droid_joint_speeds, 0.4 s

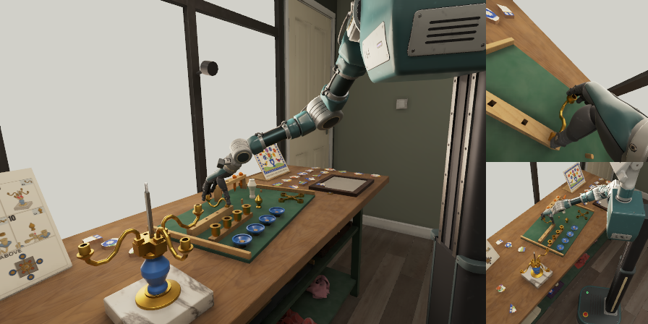R joints 17 51 -38 78 22 -40 52, 545 -394 66, 3 -2 -100, 95 -32 3, 96, tips 15 -9 124, 22 103 125, 3 104 125, -12 97 121, -28 97 106. Torso joints 891. Base. Camera 248 553 399, 19 -96 -19, -98 -18 -4

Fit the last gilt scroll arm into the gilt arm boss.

[-0.01, 0.02, 0.01, 0.06, -0.02, -0.03, 0.01, 0.14, 0.000, 0.000, 0.000, 0.000, 0.000, 0.000, 0.000, 0.000, 0.000, 0.000, 0.000, 0.000, 0.000, 0.000, 0.000, 0.000, 0.000, 0.000, 0.000]
